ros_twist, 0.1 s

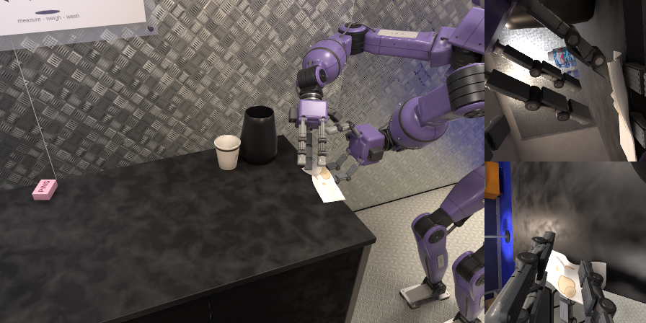R 692 -103 912, 33 69 -64, -22 -60 -77, 38. L 666 -83 940, 100 0 0, 0 0 -100, 128. Camera 1194 672 1536, -30 -77 -57, -93 36 1

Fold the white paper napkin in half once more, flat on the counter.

right_twist: {linear: {x: -0.067, y: -0.006, z: 0.093}, angular: {x: 0.00, y: 0.00, z: 0.00}}
right_gripper: {position: 0.038}
left_twist: {linear: {x: 0.000, y: 0.000, z: 0.000}, angular: {x: 0.00, y: 0.00, z: 0.00}}
left_gripper: {position: 0.128}
